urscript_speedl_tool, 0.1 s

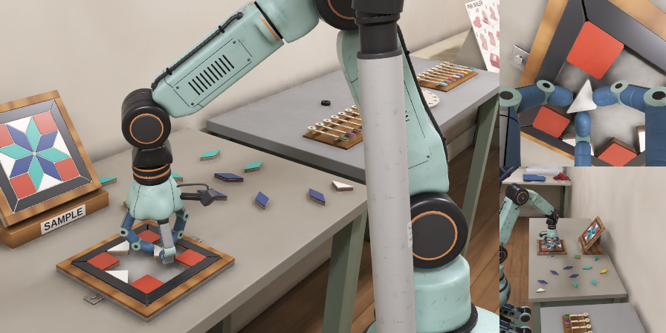R -122 580 934, 7 99 10, -59 12 -80, 24, tips 0 -20 132, 17 10 132, -17 10 132. Base. Camera 597, 2 40 91, 100 -5 0

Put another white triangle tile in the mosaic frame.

speedl(in_tool([0.004, -0.075, 0.019, 0.00, 0.00, 0.00]), a=5)
rq_move(210)
set_thumb([0.000, 0.000, 0.000])
set_index([0.011, 0.002, 0.002])
set_middle([0.000, 0.000, 0.000])
set_base([0.000, 0.000, 0.00])
